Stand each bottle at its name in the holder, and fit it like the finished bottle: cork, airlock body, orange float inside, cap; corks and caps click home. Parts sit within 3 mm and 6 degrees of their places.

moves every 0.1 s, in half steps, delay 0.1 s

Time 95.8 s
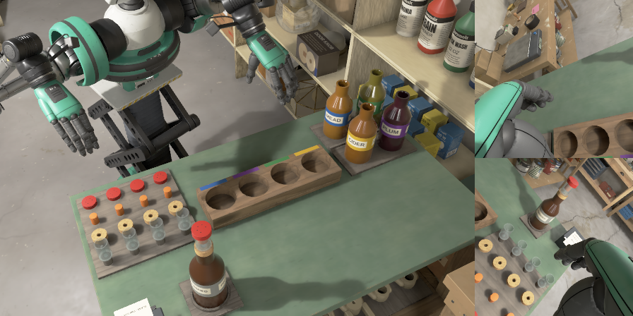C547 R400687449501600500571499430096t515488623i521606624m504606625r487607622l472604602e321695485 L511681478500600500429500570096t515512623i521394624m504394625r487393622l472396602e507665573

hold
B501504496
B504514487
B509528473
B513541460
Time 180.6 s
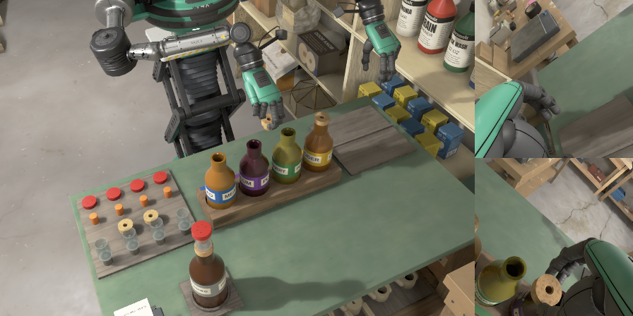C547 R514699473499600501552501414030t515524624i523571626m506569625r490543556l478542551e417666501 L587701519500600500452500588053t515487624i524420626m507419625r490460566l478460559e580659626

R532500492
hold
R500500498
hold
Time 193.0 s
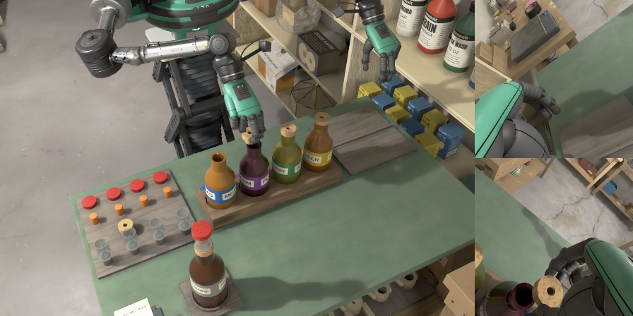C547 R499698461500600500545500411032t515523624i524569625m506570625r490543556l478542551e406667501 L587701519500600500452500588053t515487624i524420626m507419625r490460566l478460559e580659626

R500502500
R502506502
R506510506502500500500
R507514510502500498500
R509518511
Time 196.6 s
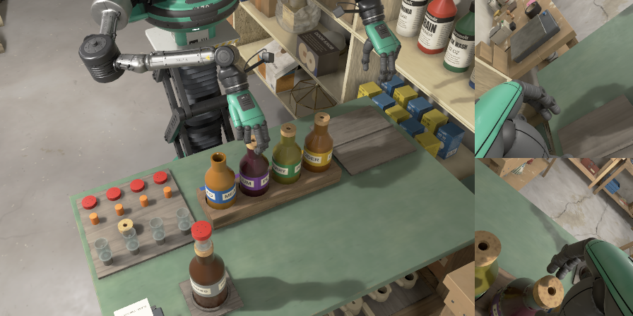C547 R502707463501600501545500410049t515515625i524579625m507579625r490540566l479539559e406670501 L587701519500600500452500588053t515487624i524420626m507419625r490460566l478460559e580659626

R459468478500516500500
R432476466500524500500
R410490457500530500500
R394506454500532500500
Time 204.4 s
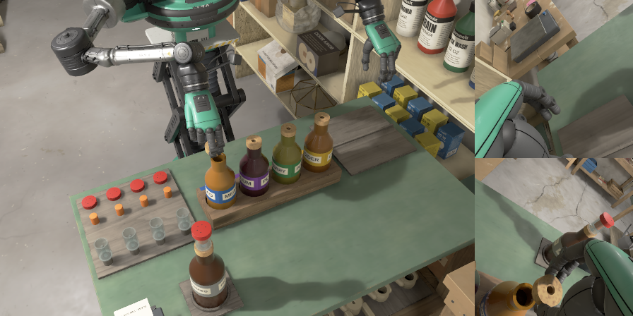C547 R477698450500600501529501404032t515523624i524571625m507570625r490543556l478542551e390667502 L587701519500600500452500588053t515487624i524420626m507419625r490460566l478460559e580658626

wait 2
R500502502
R502506504
R506512506498500502500
R510514509
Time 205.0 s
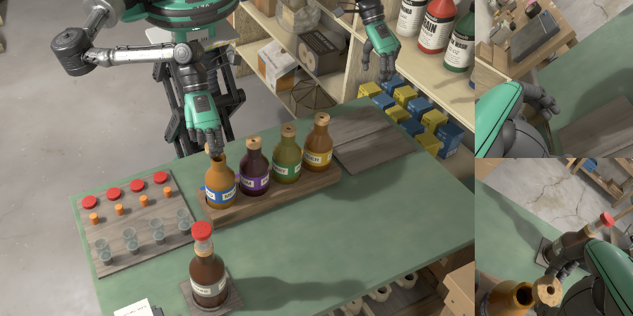C547 R477699451500600500529501404032t515523624i524571625m507570625r490543556l478542551e390667502 L587701519500600500452500588053t515487624i524420626m507419625r490460566l478460559e580658626

R511518511498500502500
R510520509498500502500
R506522506
R502522502
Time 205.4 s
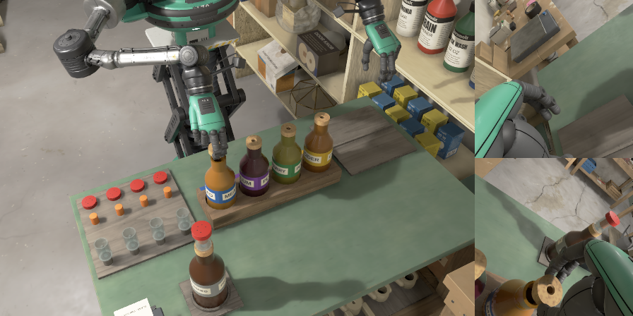C547 R479703452498600499529499404032t515523624i524571625m507570625r490543556l478542551e391669502 L587701519500600500452500588053t515487624i524420626m507419625r490460566l478460559e580658626

R500522502
R500522500
R500516500
R498510500
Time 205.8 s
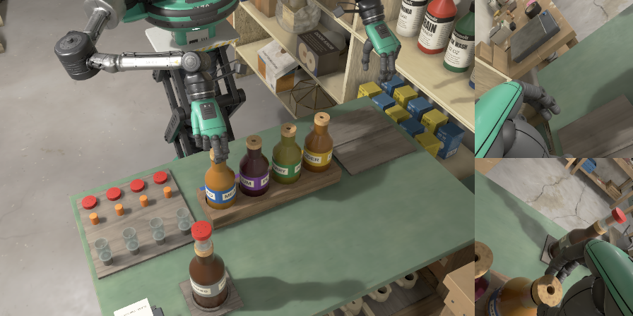C547 R479707452498600499529499404032t515523624i524571625m507570625r490543556l478542551e391670503 L587701519500600500452500588053t515487624i524420626m507419625r490460566l478460559e580658626

R498506502
hold
hold
Rt500506499i499496499m500497499
Rt500501500i500500501m500499500
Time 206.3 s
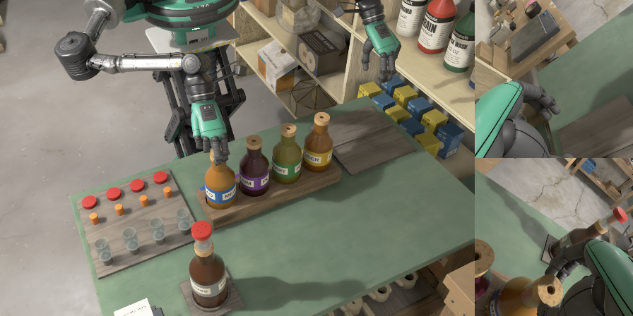C547 R479708452498600498529499404032t515523624i524571625m507570625r490543556l478542551e391671503 L587701519500600500452500588053t515487624i524420626m507419625r490460566l478460559e580658626

Rt500499500i500501500m500501500
Rt500498500i500502500m500502500
R500502500t500498500i500502499m500502500
Rt500497500i500503500m500503500
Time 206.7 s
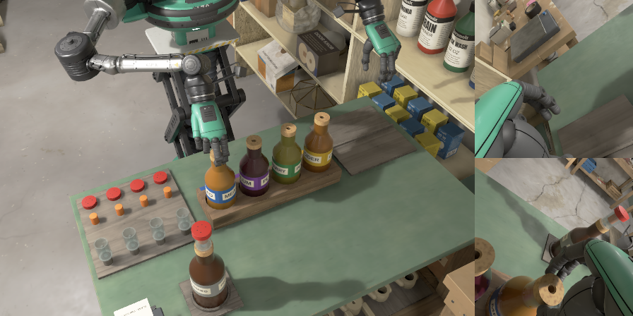C547 R479709452498600499529499404037t515521624i524573625m507572625r490543556l478542551e391671503 L587701519500600500452500588053t515487624i524420626m507419625r490460566l478460559e580658626

Rt500494500i500506500m500507500r500498504l500499503
Rm500506500r500499504
Ri499503500r500498507l501498506
Rl501499503
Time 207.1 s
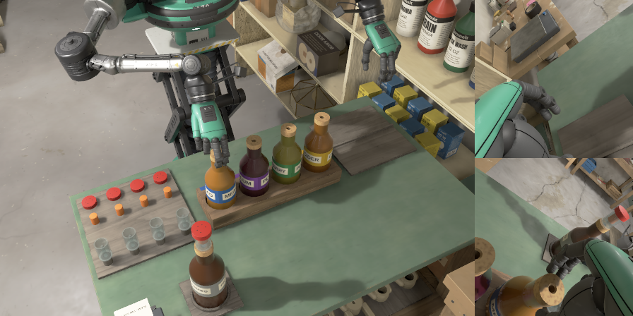C547 R479709453498600499529499404048t515516624i524579625m507579625r490541560l478540554e391671503 L587701519500600500452500588053t515487624i524420626m507419625r490460566l478460559e580658626

Rr500500504
Rr500500502l500500502
Rr500500502
hold
Rr500500502l500500502
R500498500
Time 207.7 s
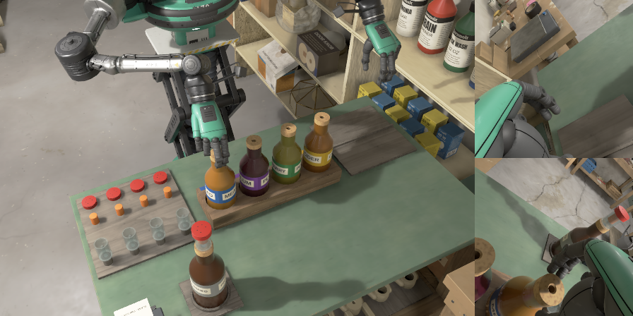C547 R479708452498600499529499404049t515515624i524579625m507579625r490541566l478540559e391671503 L587701519500600500452500588053t515487624i524420626m507419625r490460566l478460559e580658626

R500492500l501500501
R502482500
R510470505
R521464511r500499500
R545472522500498500500
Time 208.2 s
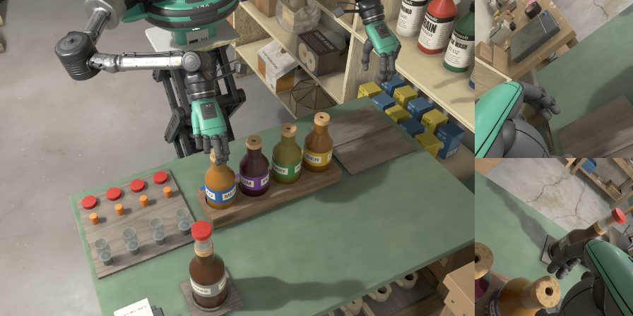C547 R480704453498600499529499404049t515515624i524579625m507579625r490541566l479540559e393669502 L587701519500600500452500588053t515487624i524420626m507419625r490460566l478460559e580658626

R566482532500494500500t500503500i500497500m500497500e550488493
R584492540500488500500t500508500i500492500m500491500e562490493
R590496545500482500500t500512500i500488500m500488500e564496497
R594500547502478500500t500511500i500488500m500488500e566502501
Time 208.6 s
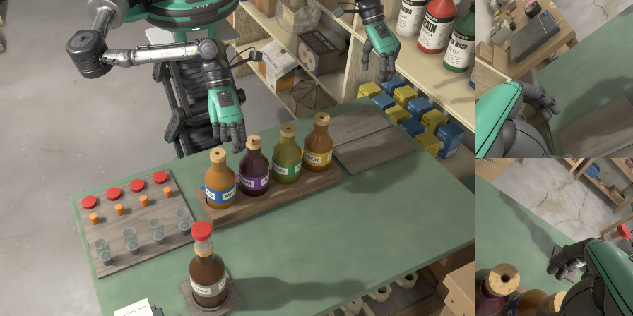C547 R494701459498600499534499406039t515520624i524574625m507573625r490540566l479540559e405668501 L587701519500600500452500588053t515487624i524420626m507419625r490460566l478460559e580659626

R594500547502474498500t500510500i500489500e568498504
R594500547500474498500t500503500i500495500m500495500
R594500545500474498500t500503500i500496500m500496500
R596500545500474498500t500499500i500499500m500499500
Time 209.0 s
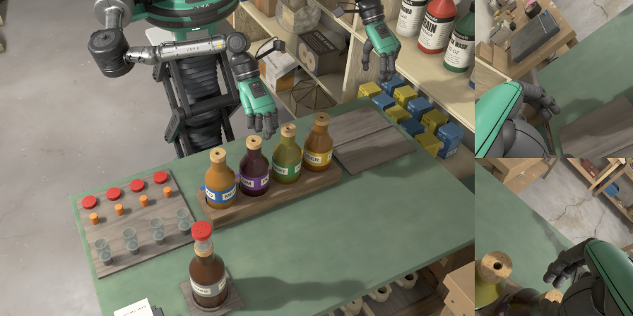C547 R513701468499600499550500413018t515530624i524562625m507563625r490540566l479540559e419667502 L587701519500600500452500588053t515487624i524420626m507419625r490460566l478460559e580659626

R596500545502474498500t501510497i499494498m499495498r500500499
R592500545500474498500t500502500i500499500m500499500r500501500
R584500542500478498500t501507498i500497499m500496499r500500499e567490524
R572502536500484498500t501515495i499493498m500492497r500500497l500500498
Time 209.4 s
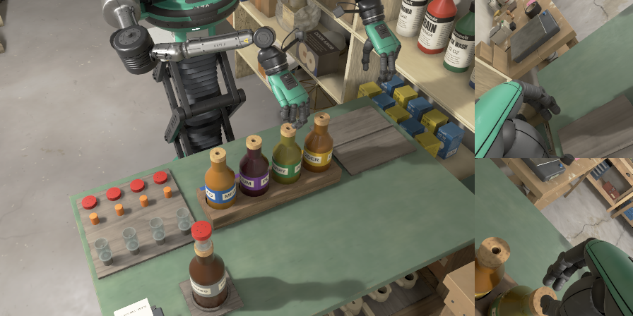C547 R532702477499600500565501424010t515534623i523559625m506560625r490540566l479540559e433667506 L587701519500600500452500588053t515487624i524420626m507419625r490460566l478460559e580659626

R561502529500492498500t500498501i500502500m500501500r501500500l500499501
R549504525t499494502r500500501
R541504520l500500501
R529504516500500500500m500502501
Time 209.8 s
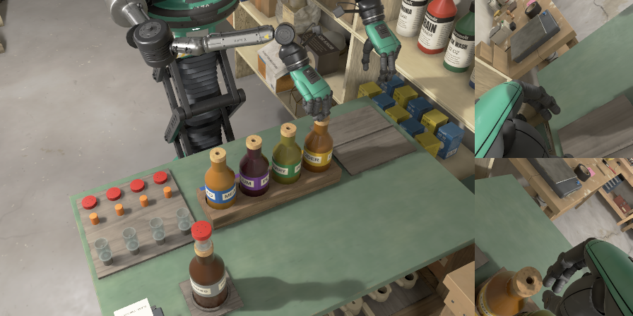C547 R543702482500600501568501427010t515535624i523560625m506560625r490540566l479539560e443666511 L587701519500600500452500588053t515487624i524420626m507419625r490460566l478460559e580659626

R519504511e517488511
R508508504e506486502
R502514500e500490498
R498526498
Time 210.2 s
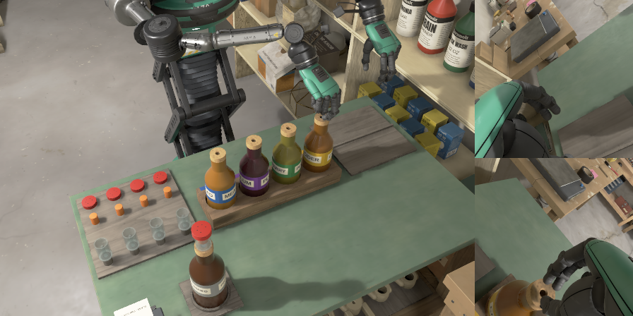C547 R547704484499600500569501427013t515533624i523561625m506561625r490540566l478539559e446664512 L587701519500600500452500588053t515487624i524420626m507419625r490460566l478460559e580659626

R500532500
R498540500
R500544500t501504499m500499499
R500546498t502510497i500496499m500495498r500500498l501500498
